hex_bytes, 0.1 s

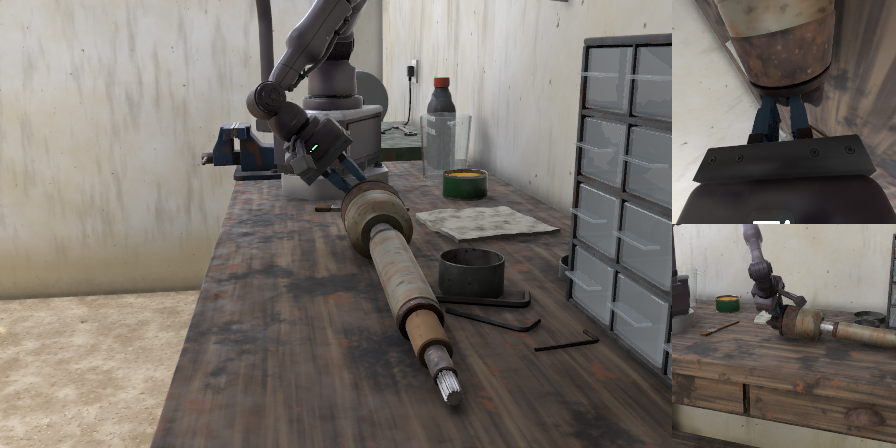R 22 194 1015, 70 71 11, -71 70 1, 17. Camera 1169, -1 25 97, 100 2 0

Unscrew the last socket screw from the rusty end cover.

80480B80F8B780480CD34
